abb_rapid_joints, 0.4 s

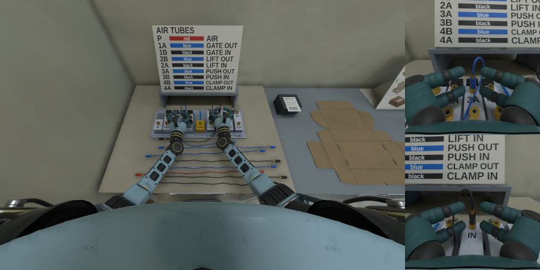R joints 10 2 -30 66 66 29 35, 617 -99 100, 100 4 -2, 4 -100 0, 21, tips 19 -18 109, 19 18 109, -19 20 109, -19 -19 109. L joints 3 5 -27 75 67 26 33, 590 118 102, 100 -5 -2, -5 -100 0, 21, tips 19 19 109, 19 -19 109, -19 -19 109, -19 19 109. Torso joints 817. Base. Head 0 60. Camera 120 0 680, 49 0 -87, 0 -100 0
T_ROB_R: MoveAbsJ [9.8,2.3,-29.6,65.6,65.8,28.9,35.1], vmax, fine, tool0;
T_ROB_R: g_MoveTo 20.6;
T_ROB_R: Set_thumb [18.6,-18.5,109.3];
T_ROB_R: Set_index [18.6,18.3,109.0];
T_ROB_R: Set_middle [-18.6,19.6,109.0];
T_ROB_R: Set_ring [-18.6,-19.2,108.9];
T_ROB_L: MoveAbsJ [2.5,5.2,-27.0,75.2,66.7,26.3,32.7], vmax, fine, tool0;
T_ROB_L: g_MoveTo 20.9;
T_ROB_L: Set_thumb [18.6,18.5,108.8];
T_ROB_L: Set_index [18.6,-18.6,109.1];
T_ROB_L: Set_middle [-18.6,-19.0,109.0];
T_ROB_L: Set_ring [-18.6,18.9,108.9];
Set_torso [817.1];
Set_base [0.0,0.0,0.0];
Set_head [0.0,60.2];

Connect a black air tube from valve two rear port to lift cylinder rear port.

T_ROB_R: MoveAbsJ [-7.7,7.4,-14.3,93.0,69.7,-5.3,24.9], vmax, fine, tool0;
T_ROB_R: g_MoveTo 21.1;
T_ROB_R: Set_thumb [18.6,-18.0,109.4];
T_ROB_R: Set_index [18.6,18.8,109.4];
T_ROB_R: Set_middle [-18.6,19.2,109.4];
T_ROB_R: Set_ring [-18.6,-18.6,108.6];
T_ROB_L: MoveAbsJ [-8.4,18.0,-21.1,95.8,73.7,2.9,30.2], vmax, fine, tool0;
T_ROB_L: g_MoveTo 21.8;
T_ROB_L: Set_thumb [18.6,19.0,109.0];
T_ROB_L: Set_index [18.6,-18.9,109.2];
T_ROB_L: Set_middle [-18.6,-19.6,109.6];
T_ROB_L: Set_ring [-18.6,19.2,109.5];
Set_base [0.1,0.0,0.0];
Set_head [-0.1,60.2];
